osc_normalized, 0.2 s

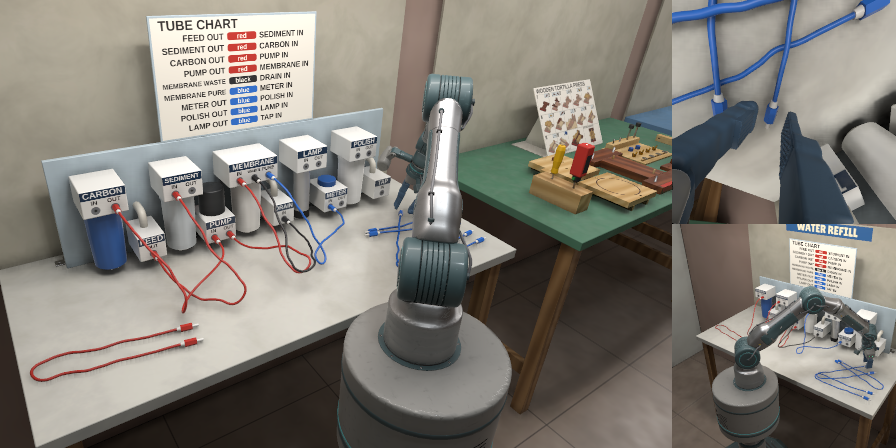R 649 -288 43, 30 16 -94, 54 79 30, 32. Base. Camera -648 506 796, 80 -35 -49, -37 -93 6

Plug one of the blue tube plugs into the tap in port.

[-0.013, -0.012, -0.049, 0.051, 0.068, 0.042, 0.62, 0.000, 0.000, 0.000]
